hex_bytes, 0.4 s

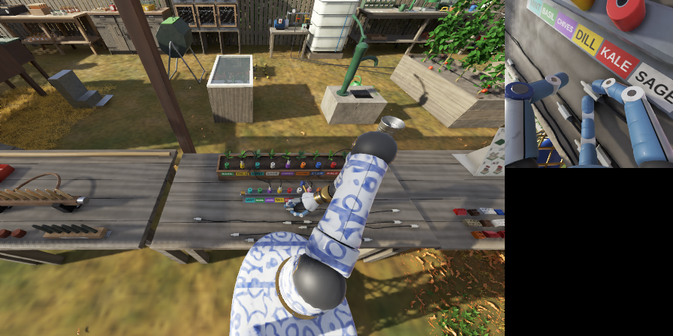R 202 807 383, -65 76 3, 76 65 -2, 30, tips 0 -39 146, 13 6 146, -14 6 145. Base. Head 0 51. Camera 826, 0 78 63, 100 0 0

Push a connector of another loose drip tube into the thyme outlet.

8017FD834800800800DA58008BE7F98008008007FA80F809800800800800800
